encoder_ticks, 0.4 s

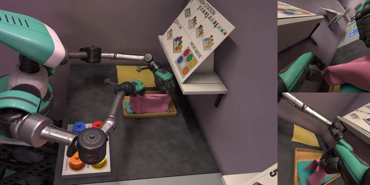R joints 103 29 -91 103 -117 37 -149, 548 111 906, 19 27 -94, 54 78 33, 0, tips 18 47 121, 22 59 126, 4 56 125, -13 53 123, -28 54 110. L joints 83 35 -59 62 114 -44 -53, 737 120 908, 31 -41 -86, -49 70 -52, 0, tips 16 -45 122, 21 -58 126, 3 -57 125, -13 -51 122, -28 -53 109. Torso joints 158. Base. Camera 389 -815 1694, 15 76 -64, 99 -11 10
3220,2379,1017,3218,721,2473,358,0,18,47,121,22,59,126,4,56,125,-13,53,123,-28,54,110,2992,2449,1377,2748,3345,1545,1440,0,16,-45,122,21,-58,126,3,-57,125,-13,-51,122,-28,-53,109,158,0,0,2048

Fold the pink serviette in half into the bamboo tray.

3226,2440,1029,3260,745,2459,335,0,18,58,117,20,45,121,4,52,123,-13,52,122,-28,53,110,2983,2436,1392,2773,3344,1579,1450,0,17,-58,116,20,-45,121,4,-51,122,-13,-51,122,-28,-53,109,158,0,0,2048
